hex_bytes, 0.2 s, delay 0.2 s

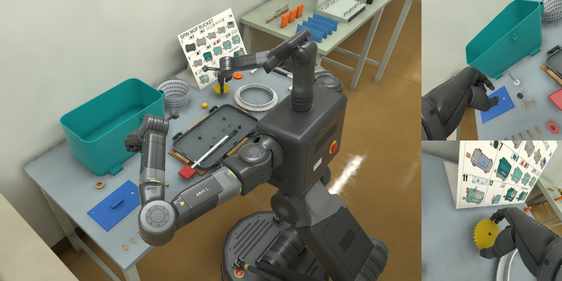R 57 1106 1498, 0 100 0, -3 0 100, 76, tips 15 2 125, 24 92 125, 6 92 125, -10 40 60, -21 40 54. L -237 924 862, 0 100 0, 76 0 -65, 8, tips 15 -31 124, 15 -64 126, 7 -44 74, -10 -40 66, -21 -39 59. Base. Camera 1848, 0 71 71, 100 0 0

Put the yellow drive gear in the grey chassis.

8285B07A47F77EA9285D2800800800800800800800800800800800800800800800800800800800800800E94800800800800800800800800800800800800800800800800800800
